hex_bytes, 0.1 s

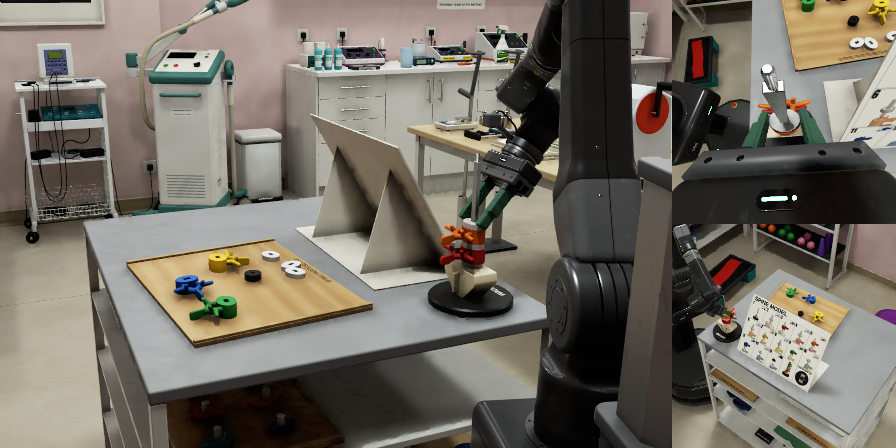R 239 372 1277, -59 76 -26, -40 0 92, 43. Base. Camera 528, 0 29 96, 100 0 0

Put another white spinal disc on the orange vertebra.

800800800800800800839800800800
